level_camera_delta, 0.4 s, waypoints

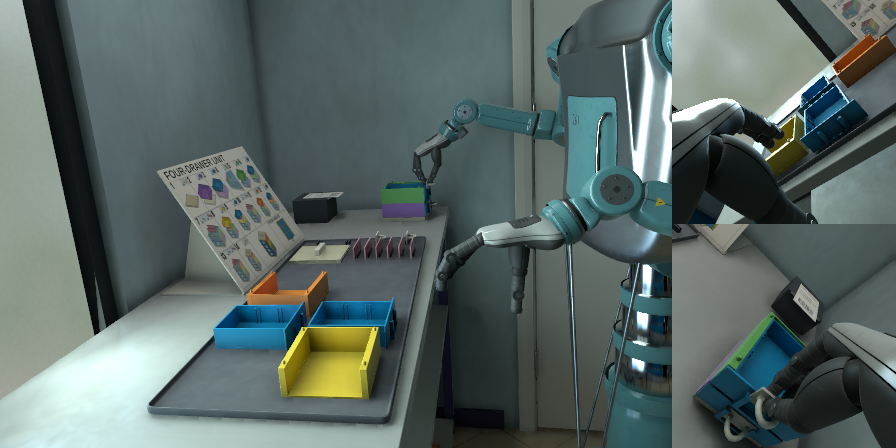R 241 274 1579, -5 100 6, -95 -6 31, 0, tips 15 39 124, 21 53 125, 4 54 125. L 180 302 746, -42 91 1, 91 42 -2, 96, tips 15 12 123, 21 -106 124, 4 -106 125. Base. Camera 1184, -2 23 97, 100 9 0

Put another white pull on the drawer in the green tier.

R500499500500500500505t500497500i500503500m500503500 L500500500 B500500500
